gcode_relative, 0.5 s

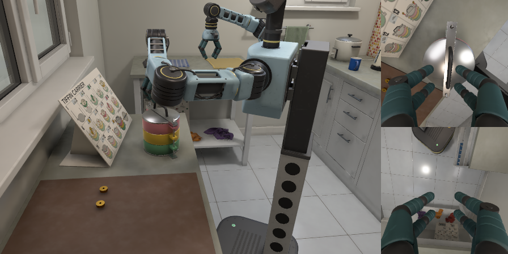R 401 -311 289, 0 0 -100, 79 62 0, 34, tips 19 -25 131, 19 25 131, -19 25 131, -19 -25 131. L 426 203 227, 0 0 -100, -48 -88 0, 37, tips 18 26 131, 19 -26 131, -19 -26 131, -19 26 131. Base. Camera -115 1161 636, 34 -83 -44, -92 -39 2

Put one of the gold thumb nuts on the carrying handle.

T1 G91 G1 X-0.3 Y1.0 Z0.4 A0.0 B0.0 C0.0 S33.5
T2 G91 G1 X-0.9 Y68.5 Z0.9 A-0.4 B-0.2 C33.6 S37.2
